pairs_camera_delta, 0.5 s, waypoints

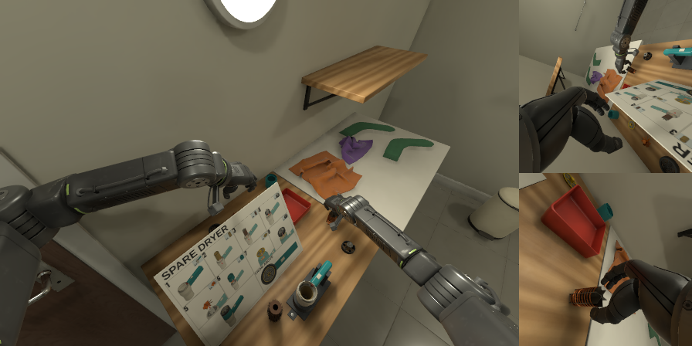R 294 157 828, 32 57 75, -42 -63 66, 41, tips 13 13 104, 20 67 105, 5 67 105, -8 34 55, -18 33 50. L -55 49 554, -16 49 85, -86 35 -37, 48, tips 13 -9 105, 20 -70 105, 5 -69 106, -8 -33 55, -18 -33 50. Base. Camera 760, 0 -72 -69

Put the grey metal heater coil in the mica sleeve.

R: position x=+0 y=+5 z=+3 rotation rx=+0.0 ry=+0.0 rz=+0.0 grip=+2 thumb thumb_x=+0 thumb_y=-2 thumb_z=+0 index index_x=+0 index_y=+1 index_z=+0 middle middle_x=+0 middle_y=+0 middle_z=+1 ring ring_x=+0 ring_y=+0 ring_z=+0 little little_x=+0 little_y=+0 little_z=+0 | L: position x=+0 y=+0 z=+0 grip=-1 thumb thumb_x=+0 thumb_y=+1 thumb_z=+0 index index_x=+0 index_y=+1 index_z=+0 middle middle_x=+0 middle_y=+0 middle_z=+0 ring ring_x=-1 ring_y=+0 ring_z=+0 little little_x=+0 little_y=+0 little_z=+0 | base forward=+0 left=+0 turn_left=+0.0
